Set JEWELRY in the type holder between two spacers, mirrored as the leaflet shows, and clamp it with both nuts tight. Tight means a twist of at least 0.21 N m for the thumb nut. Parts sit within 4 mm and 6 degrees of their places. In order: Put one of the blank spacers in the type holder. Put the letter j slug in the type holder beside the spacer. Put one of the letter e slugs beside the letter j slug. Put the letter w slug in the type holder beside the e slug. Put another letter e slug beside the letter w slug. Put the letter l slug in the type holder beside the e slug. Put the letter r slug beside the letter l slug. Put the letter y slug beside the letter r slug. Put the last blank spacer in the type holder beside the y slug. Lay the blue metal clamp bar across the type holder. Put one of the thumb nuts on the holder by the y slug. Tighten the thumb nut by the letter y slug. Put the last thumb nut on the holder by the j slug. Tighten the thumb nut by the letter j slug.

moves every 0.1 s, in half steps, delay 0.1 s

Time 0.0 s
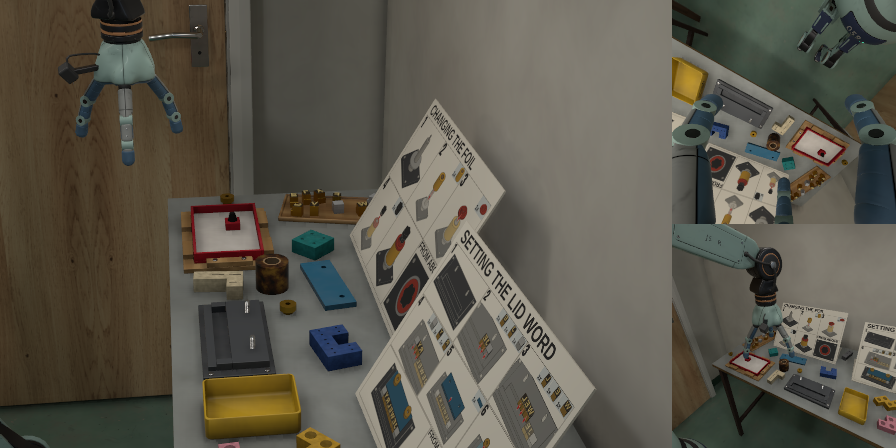C525 R421649643500600499484501599142t500418647i570541647m430541647e340561664

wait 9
Rt500501500i499499500m501499500
Rt500502500i495497501m505497501
Rt500520506i482489506m518489506
Rt500527507i482490505m518490505
Rt500527506i481489504m519490504
Rt500531501i481489502m519489502
Rt500534495i481489500m519489500
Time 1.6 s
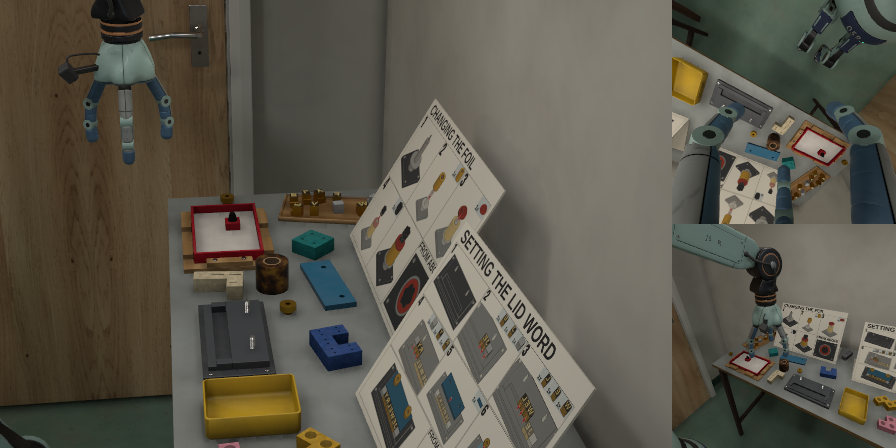C525 R421649643500600499484501599094t500448654i549528652m451529652e340561664

Rt500534492i481490499m518489499
Rt500532487i486492498m514492498
Rt500529483i489494497m511494497
Rt500527480i493496497m508496497
Rt500523478i494497497m506497497
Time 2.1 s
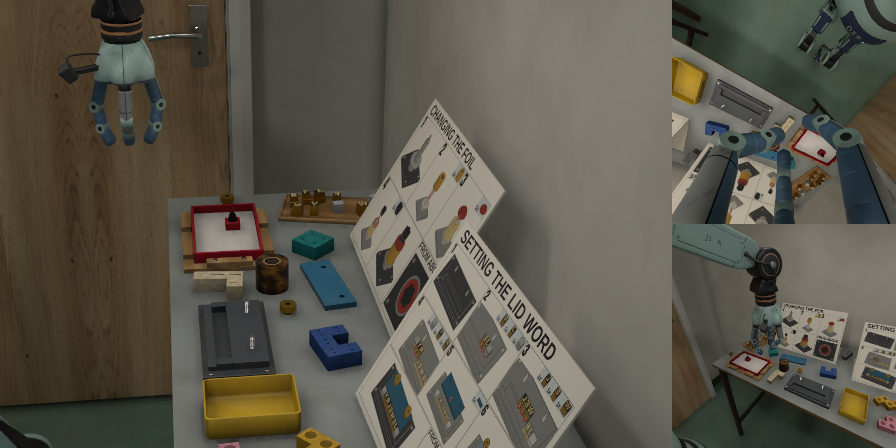C525 R421649643500600499484501599024t500502637i525515650m474515650e340561664

Rt500518480i495497497m505497497
Rt500515481 B501500500
Rt500508483 B507503500
Rt500504491 B518508500
Rt500500496 B532513500
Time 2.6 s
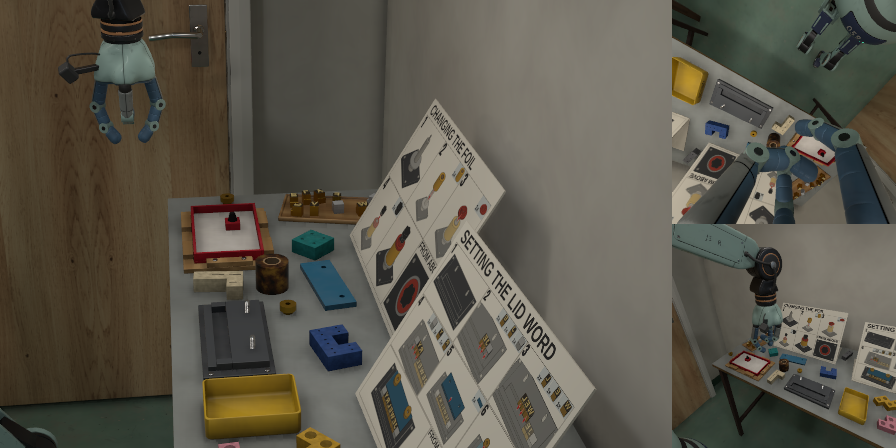C525 R422649643500600500484500599033t500528606i520512647m480512647e343561666

Rt500499497 B543517501
Rt500499496 B550520501
Rt500500496 B554522500
Rt500500497 B555522500
B552521501
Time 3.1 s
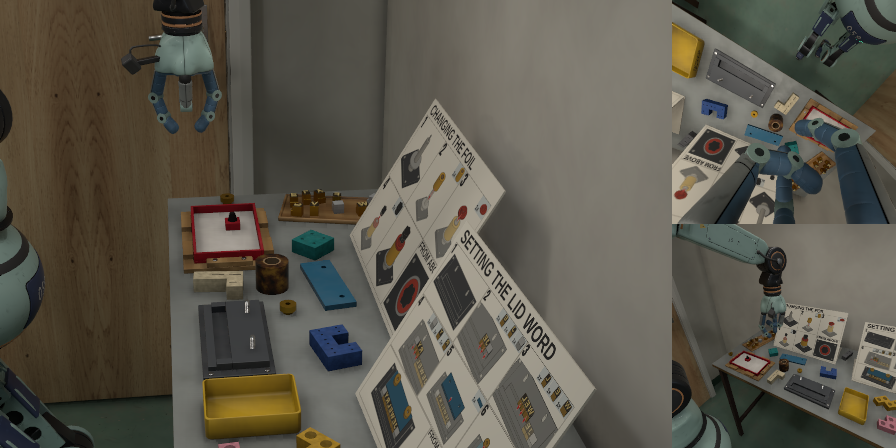C525 R449649660500600499484501599033t500527599i520512647m480512647e369561681

B545519501
Rt500500501 B536515500
B524510500
B511505500
Rt500501502
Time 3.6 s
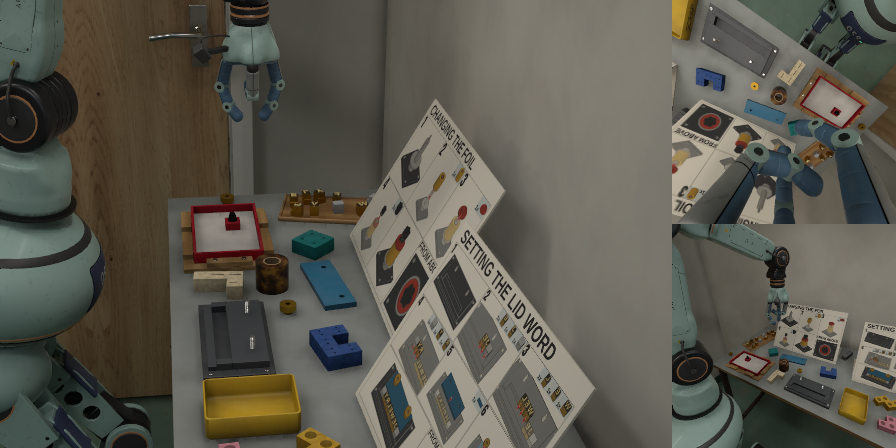C525 R466649670500600499484501599033t500527600i520511647m480512647e385561691

hold
Rt500501502
hold
hold
hold
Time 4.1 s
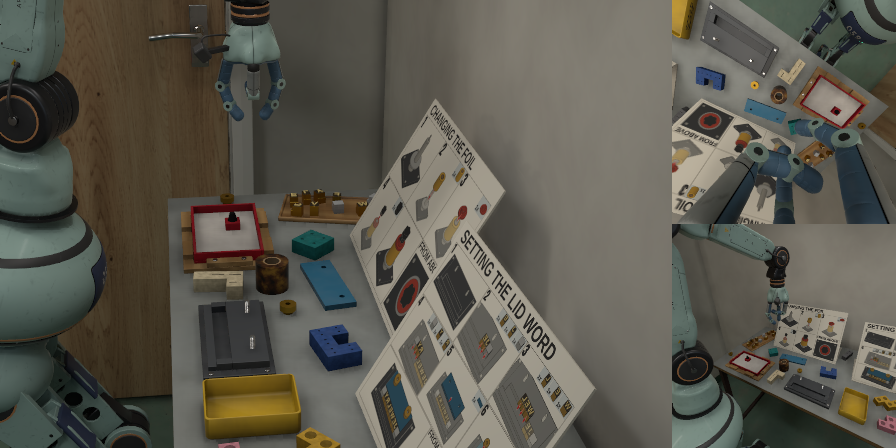C525 R465649670500600499484501599033t500529602i520511647m480512647e385561690

hold
R500502500
R500512500e500510500
R498526500e500526500
R496536499e500540502
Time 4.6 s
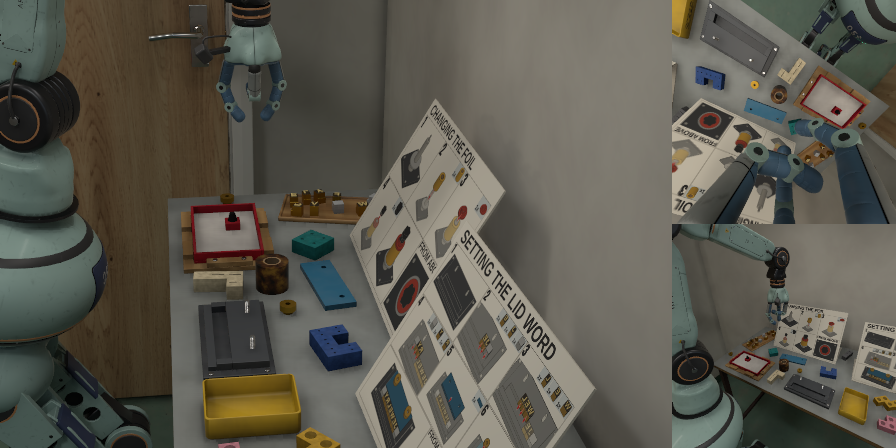C525 R465651670500600499484501599033t500528602i520511647m480512647e385564691

R498544500500500500500e500544500
R502550500e504544501
R502546500e502542500
R502540500e500540502
R500536500e500538502
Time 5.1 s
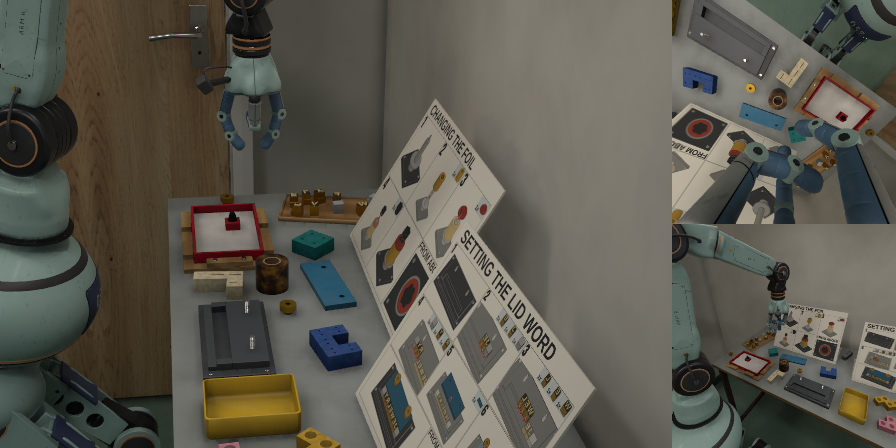C525 R465664670499600499484501599033t500529602i520511647m480512647e386576691

R500538500e500538502
R502540500e502538502
R502542500e502538502
R500540500e500538502
R500538500e500538502
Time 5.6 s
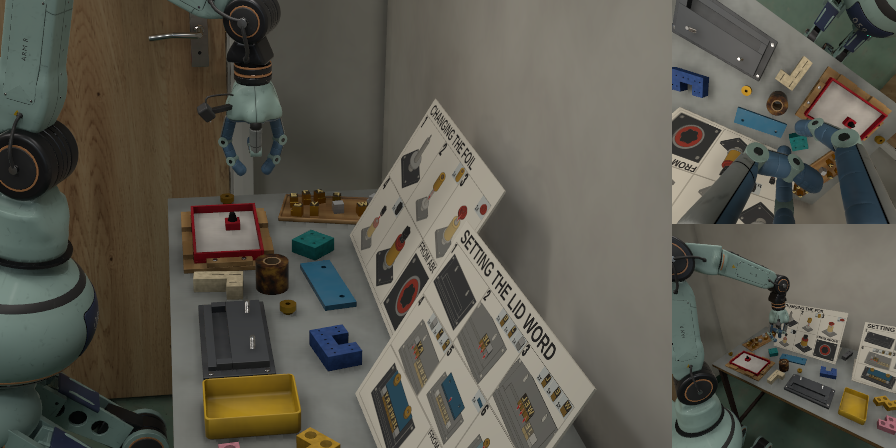C525 R465675670500600499484501599033t500529602i520511647m480512647e386586691

R500534500e499538504
R500528500e495540505
Re495524503
hold
hold
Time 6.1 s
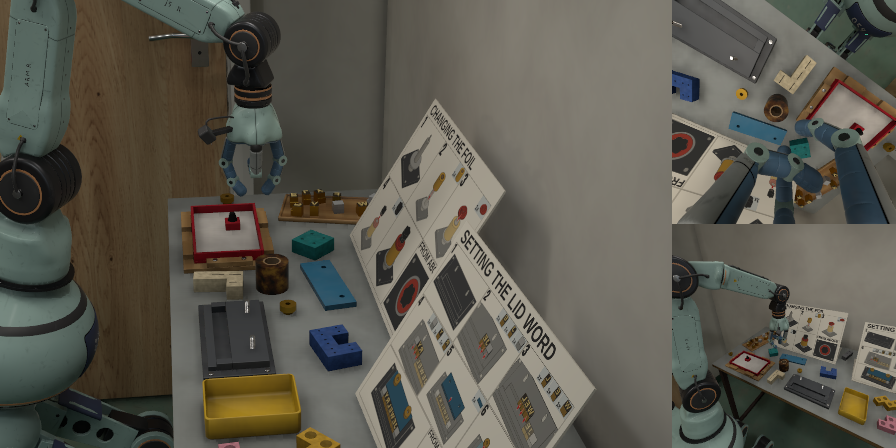C525 R465681670500600499484501599033t500528602i520511647m480512647e385594692

hold
hold
R511508520500506500500
R525514545500514500500
R543520572500520500500
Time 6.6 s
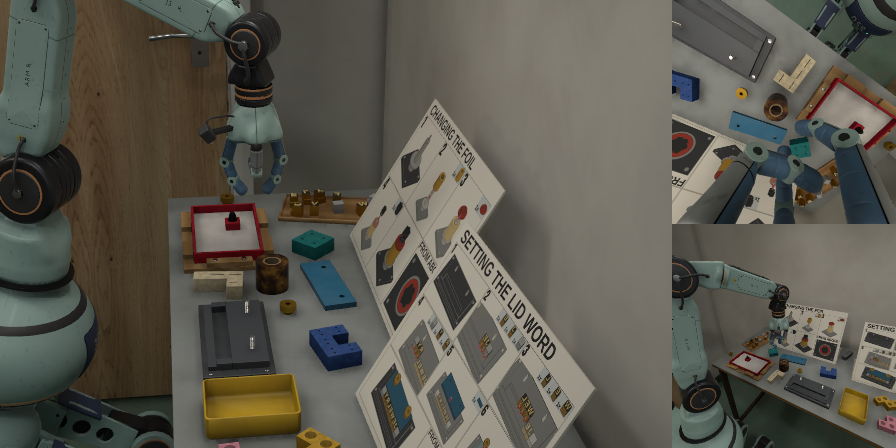C525 R467683673500600499488501599033t500528602i520511647m480512647e387594691

R555526590500526500500
R559530601502530500500
R562530605502530498500
R564530607502530498500
R562530605502532498500
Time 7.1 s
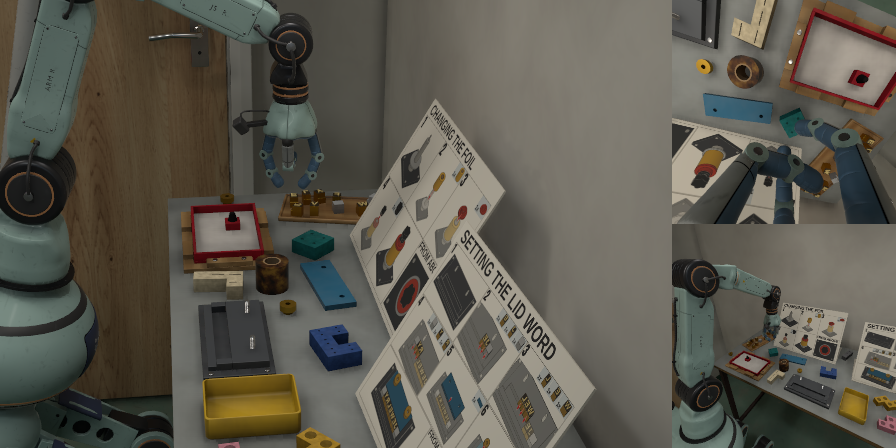C525 R484691701499600499516501599033t500529602i520511647m480512647e404598692

R562532607502532498500
R564532607502532498500
R561530603502530498500
R557528598502528498500
R553526589502526498500
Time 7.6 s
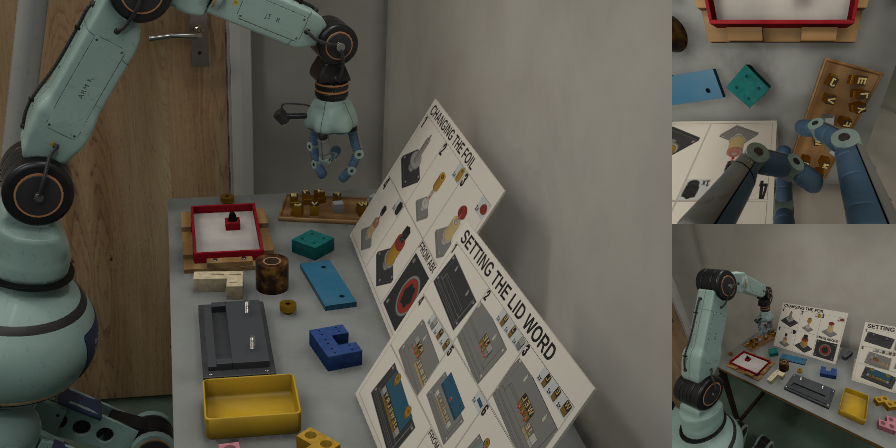C525 R500698727500600499542501591033t500529602i520511647m480512647e424610703

R547522574502522500500
R539518563502520498500
R532518554502516498500
R526516543502512498500
R523516536500510500500
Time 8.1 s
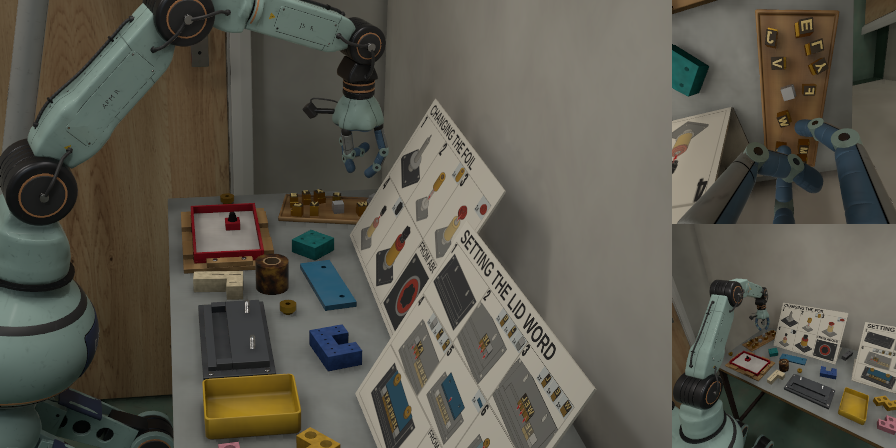C525 R511703745500600500558501582033t500528602i520511647m480512647e435621712

R518514529500508500500
R515514523502506498500
R510514514502506498500
R505514509
R503512505
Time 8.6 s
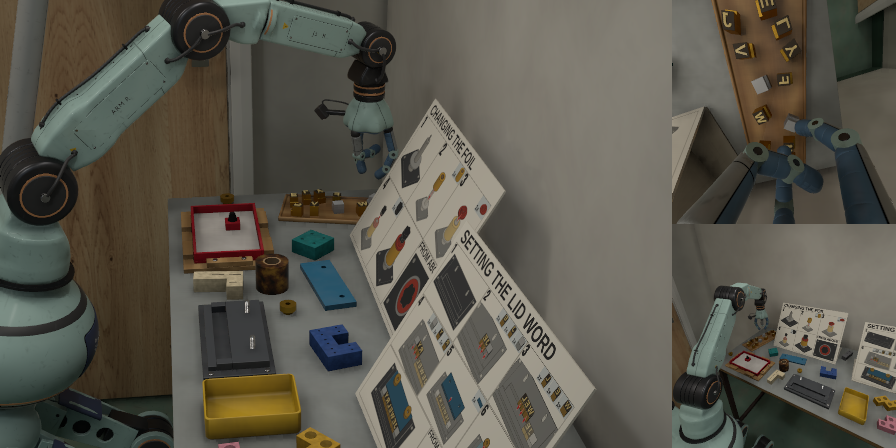C525 R515707752500600500563500577033t500529602i520511647m480512647e439626715

R502510502
R500506500
R500504500
hold
hold
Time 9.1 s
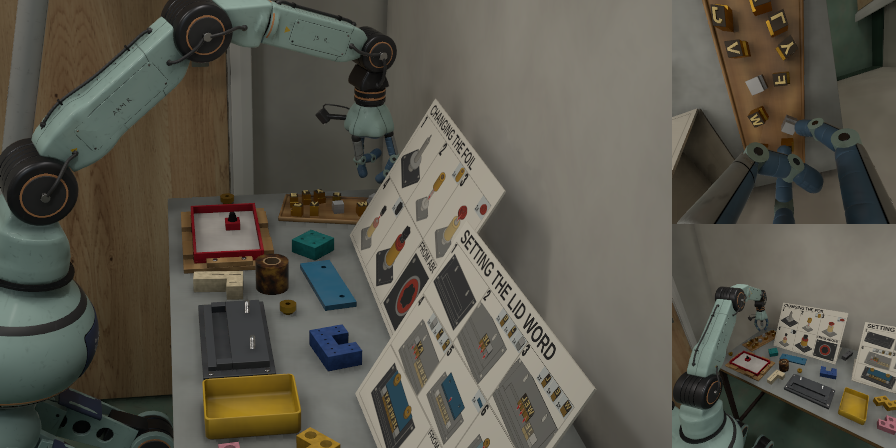C525 R515709752500600500563500577033t500529602i520511647m480512647e439627715

hold
R506528499
R512552498500498500500
R509546497
R502526498
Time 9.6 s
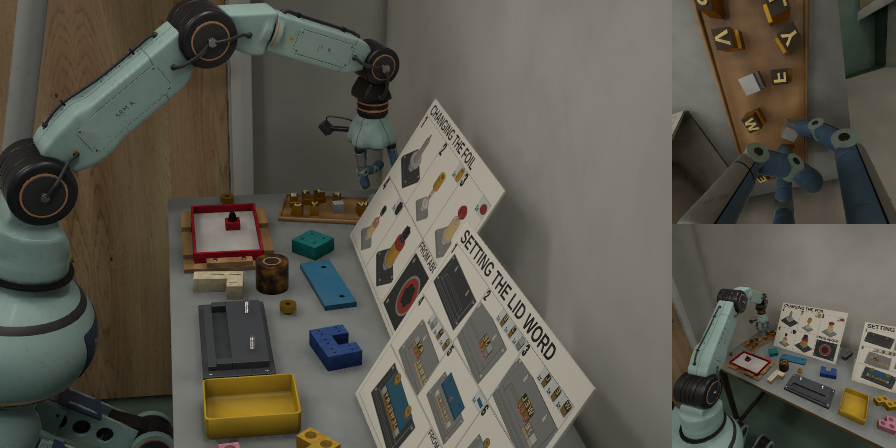C525 R517717752500600500563500578033t500529602i520511647m480512647e442630716

R500514500
R500510500
hold
hold
hold
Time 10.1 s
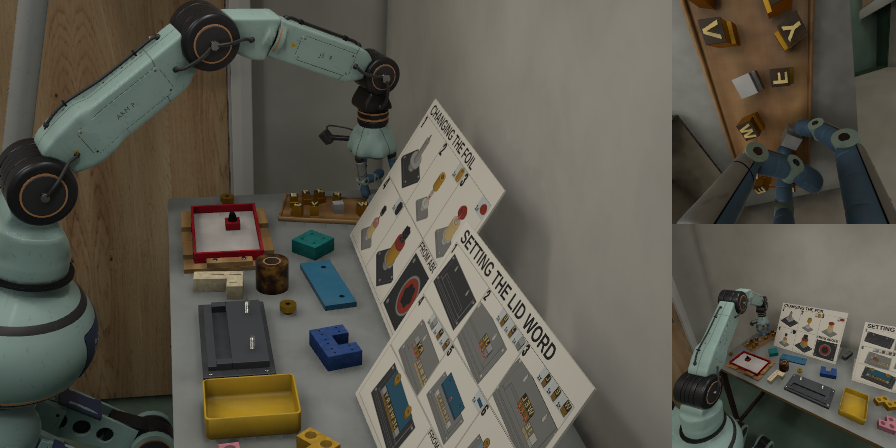C525 R517719752500600500563500578033t500528602i520511647m480512647e442631716

Ri494496500m506496500
hold
hold
Ri496498499m504498499
Ri494498498m506498498
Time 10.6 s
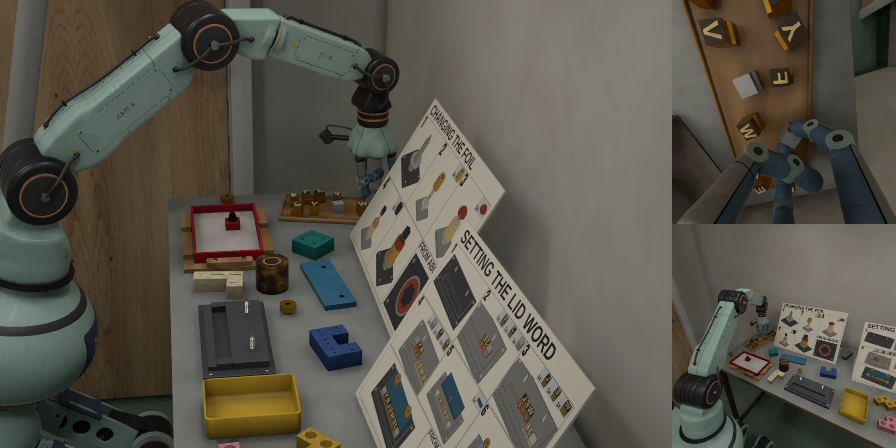C525 R517719752500600500563500578027t500529602i516508648m484508647e442630716

Ri491497497m508498497
Ri489497496m510499497
Ri487497494m511500496
Ri486496493m512501496
hold
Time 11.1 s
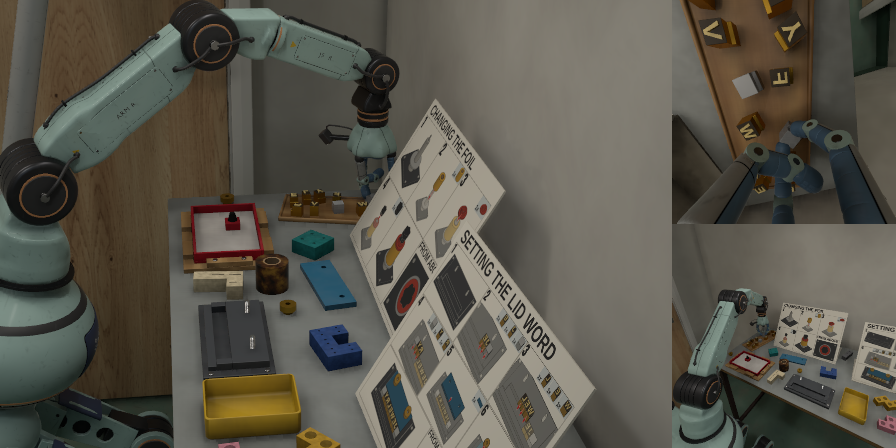C525 R517719752500600500563500578025t500529602i516508648m486507647e442630716

hold
R500476500
R498450498
R488428484501506496500
R473422467501514494500
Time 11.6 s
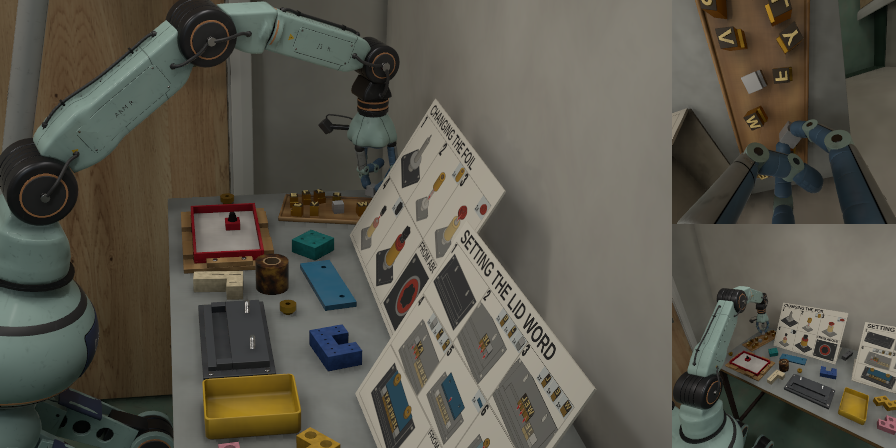C525 R516710750501600500564499577025t500528602i516508648m486507647e439626714

R455444442502522488500
R438474421505530483500
R429488412507534483500
R430490408507536483500
R436492405506536485500
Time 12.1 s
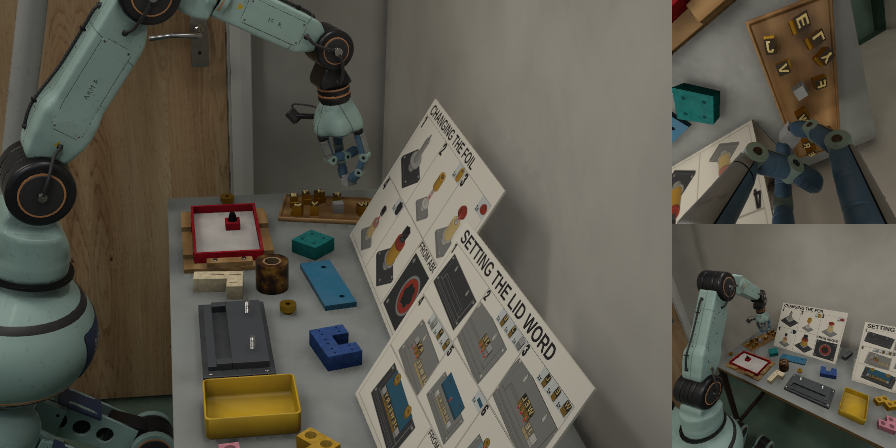C525 R500701730518598503582484556025t500529602i516508648m486507647e415604700

R443492402508536487500
R451494399510538489500
R458496394511540492500
R466496393511540494500
R473496392511540496500
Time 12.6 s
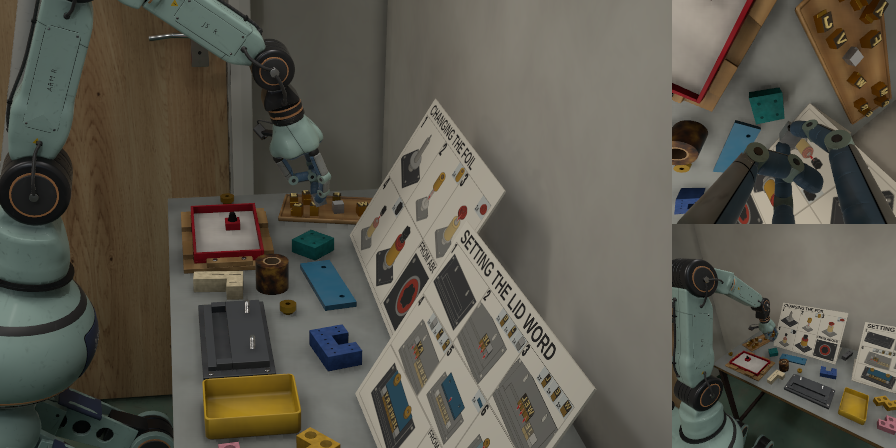C525 R487699701530595505593470520025t500529602i516508648m486507647e394595691

R479498391513540496500
R483500390512540498500
R483500388514542500500
R481500390514544500500
R477502391514544500500
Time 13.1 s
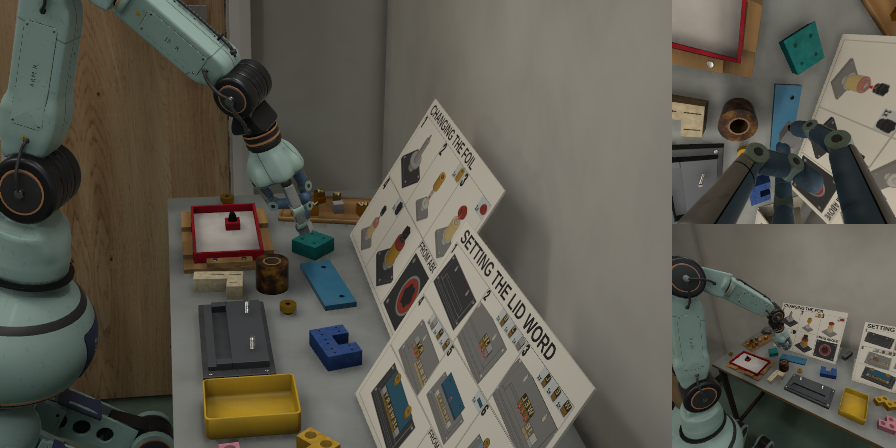C525 R481699671534594506592468478025t500529602i516508648m486507647e390594691

R473504390516546501500
R469506392516548501500
R464506393518548501500
R460506394518550501500
R458508396518550501500
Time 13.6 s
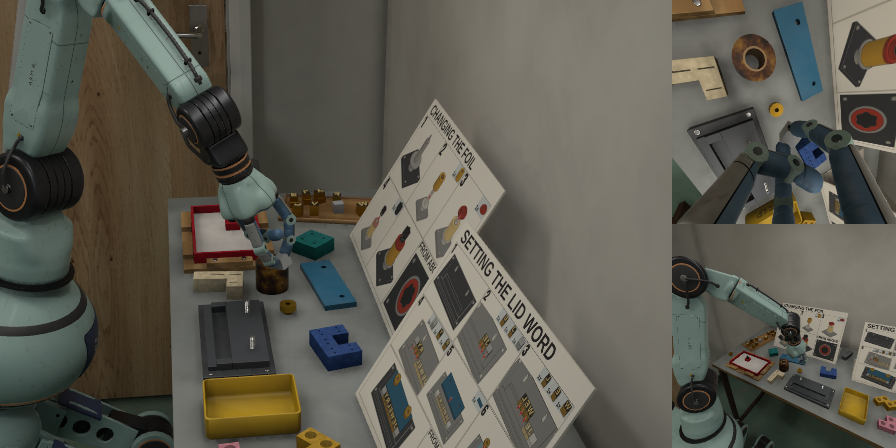C525 R470700639538593506568477431025t500528602i516508648m486507647e395595688

R455510402518548501500
R456510406520548503500
R460508419518542503500
R466508432514536502500
R472506445510530502500
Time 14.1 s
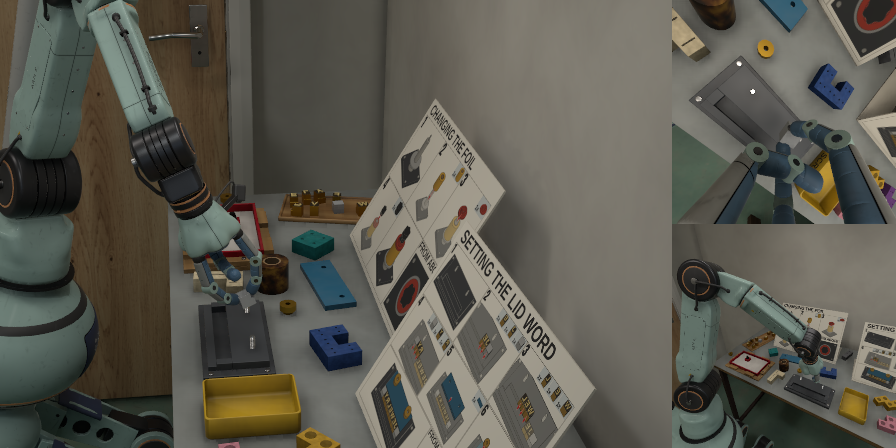C525 R460702618539592507538490408025t500529602i516508648m486507647e400597677

R479506454508524501500
R484510463508518501500
R486516471506514501500
R491518480502510500500
R494518489500506500500
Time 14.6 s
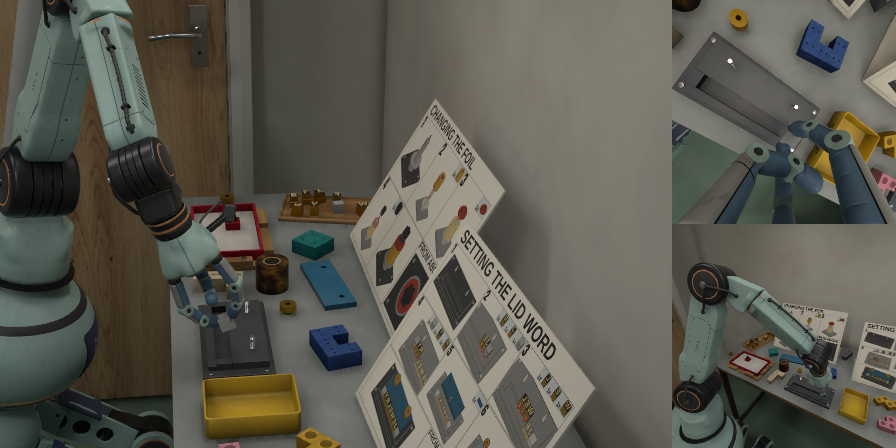C525 R455706608540592506522497403025t500529602i516508648m486507647e402599670

R497516495
R498514498500502500500
R500510500
R500508500
hold
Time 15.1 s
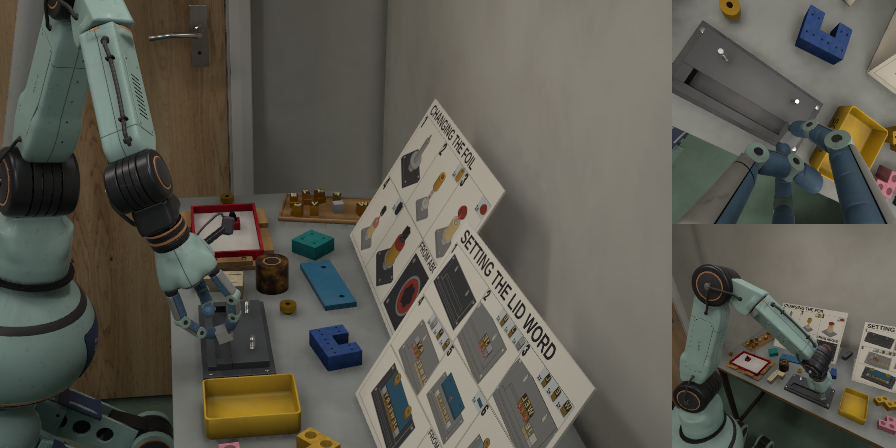C525 R455709608540592505521497402025t500529602i516508648m486507647e403600669

R500502500
R500502500
hold
hold
hold
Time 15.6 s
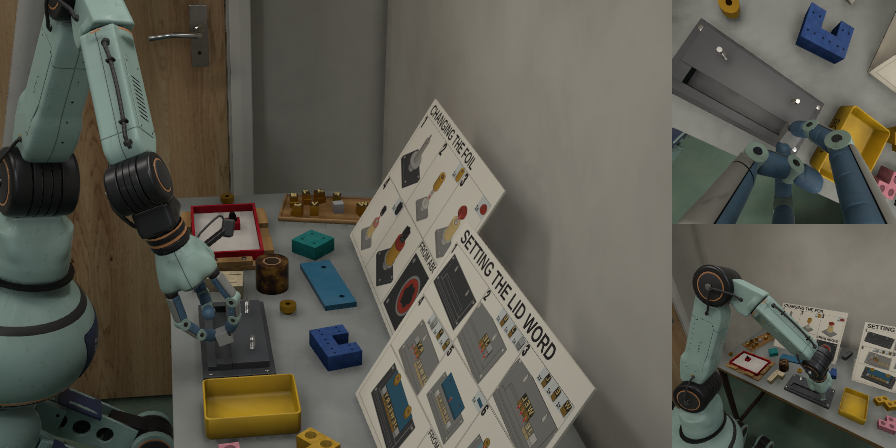C525 R455709608540592505521497402025t500529602i516508648m486507647e403600668

R498506502499502496500
R493514503497504493500
R496520501
R498522498
R501518496
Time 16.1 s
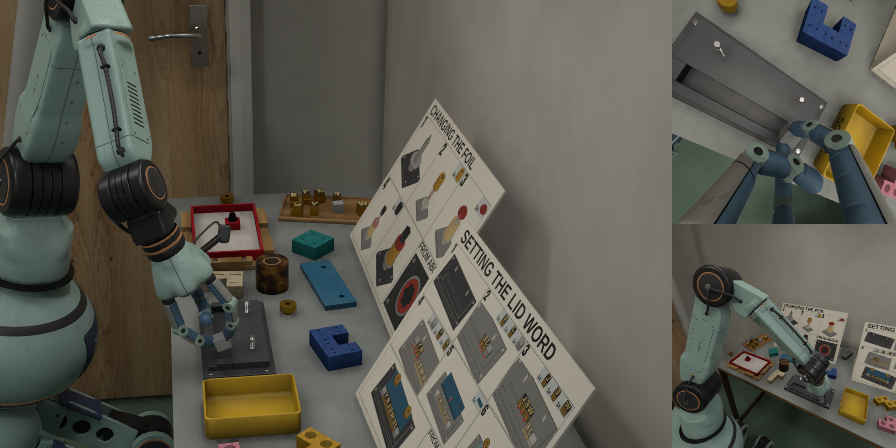C525 R454713608542591504519495402025t500529602i516508648m486507647e404601667

R500514498
R500510502
R498508502
hold
R496502499
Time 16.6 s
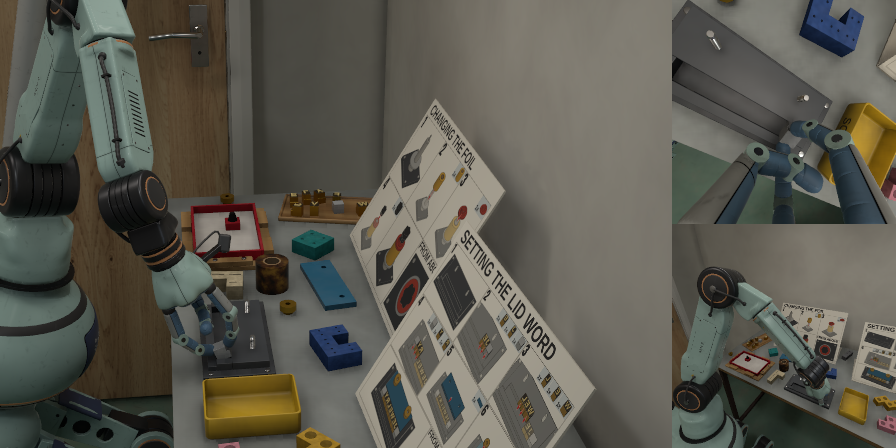C525 R454716608542591504519495402025t500529602i516508648m486507647e405601666

R498502498499500504500
R502500500498500510500
R508500501497500520500
R510500502495500530500
R512502500494500536500
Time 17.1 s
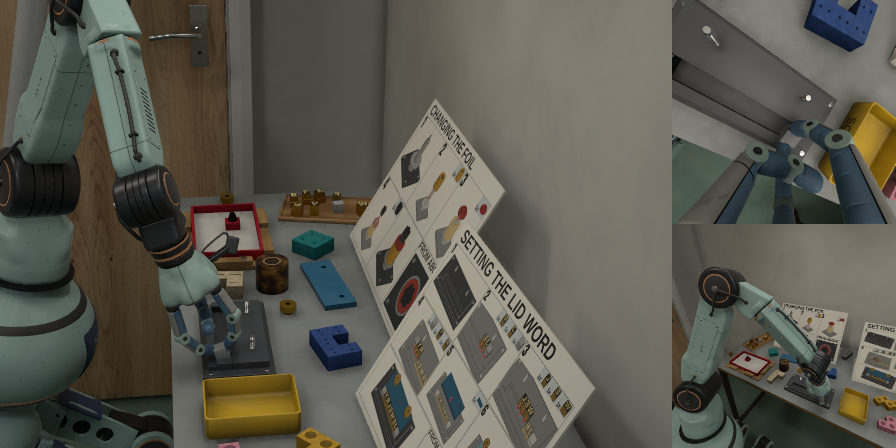C525 R455716608529596502520496402025t500528602i516508648m486507647e406602667

R512502498495500534500
R509502497497500520500
R504502499499500508500i497500499m501501500
Ri495500498m501502499
Ri493500497m502503499
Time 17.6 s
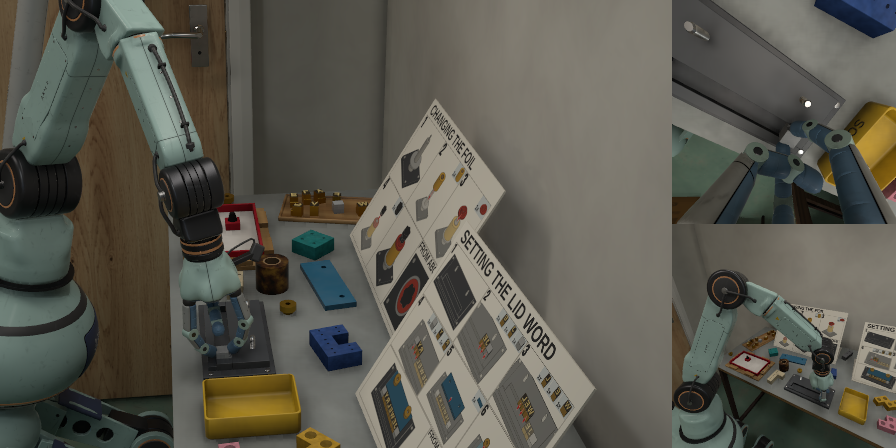C525 R456717607512599499520496402026t500529602i515508647m484507647e410603666

Ri491499496m505503498
Ri490498496m508502498
Ri499502497m501504498
Ri504505498m498505499
Ri506506498m495506499
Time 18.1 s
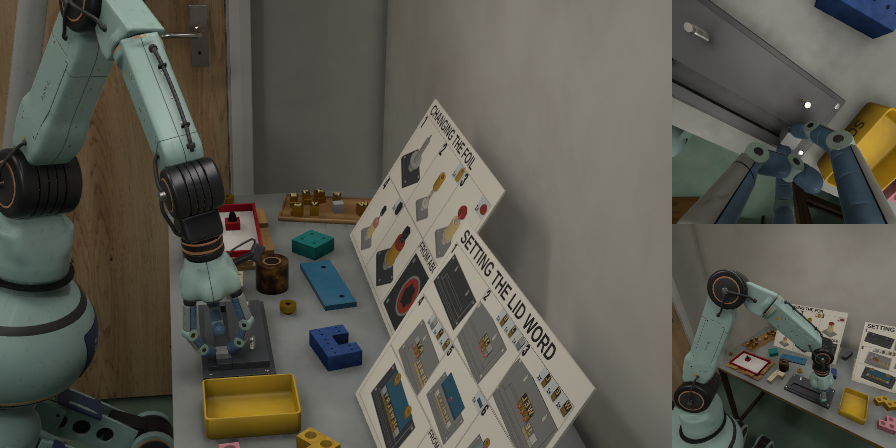C525 R456717607513599499520496402031t500529602i516512645m483512646e410603666

Ri510506500m493505500
Ri505501502m496500501
Ri500498502m500498501
Ri497497501m502497501
Ri497497500
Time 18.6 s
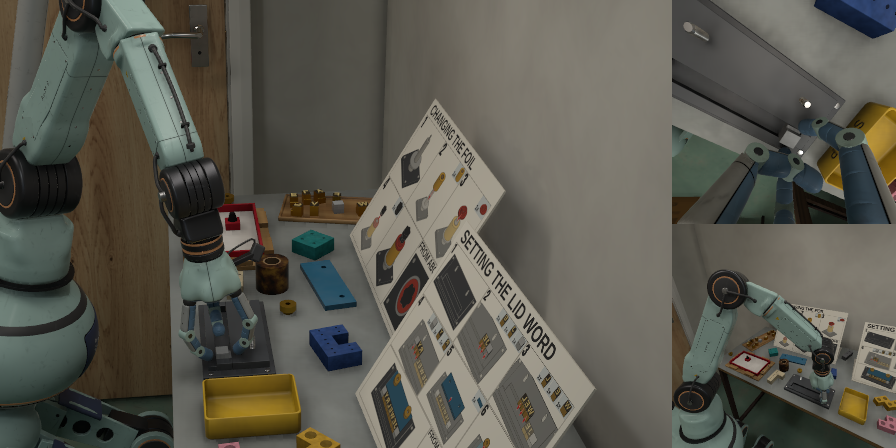C525 R456717607513599499520496402036t500528602i521513647m479513647e410603666

Rm502498500
Rm502497499
Rm501498499
Rm500500499
Rm500501500
R500496500m499501501
R500478502
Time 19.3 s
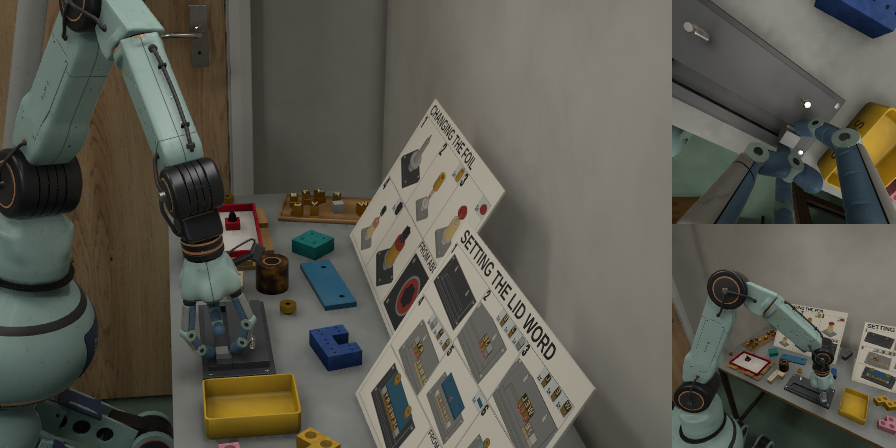C525 R456717607513599499520496402033t500528602i520511647m481511646e410603666

R503456507500498500500
R521446532498482502500
R545448562496462501500
R559468586495448503500
R567488598493440505500
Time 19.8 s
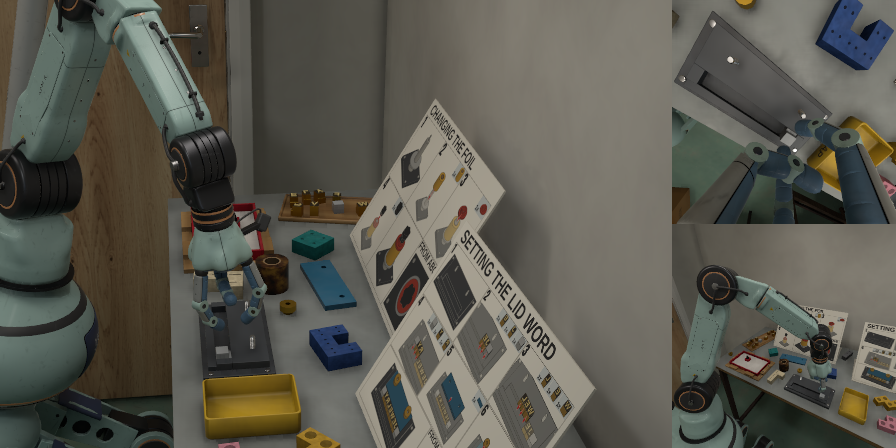C525 R463705617512599499539494408034t500529602i520511647m480511647e406600676

R568496604493438503500
R566496608495436503500
R557496610497436504500
R552498618497434504500
R542498620497434504500
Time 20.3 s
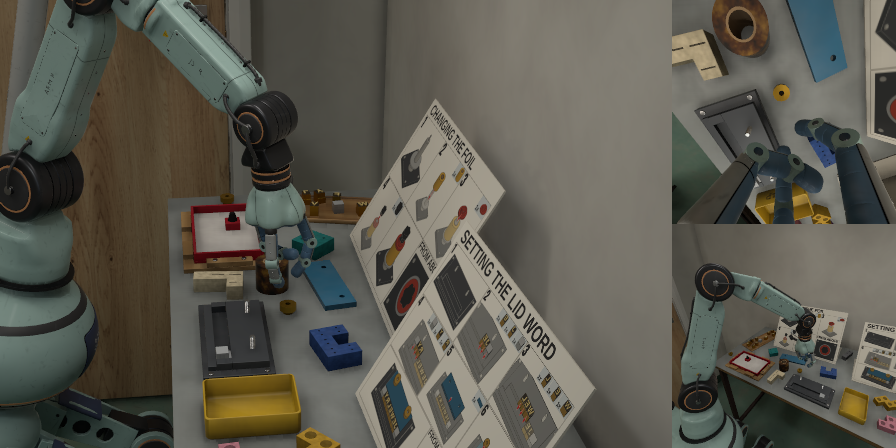C525 R480704646508600499585493447034t500529602i520511647m480511647e408600683

R535500623498432502500
R525500621498434502500
R517500624498436502500
R508502625499438504500
R502502626499438504500
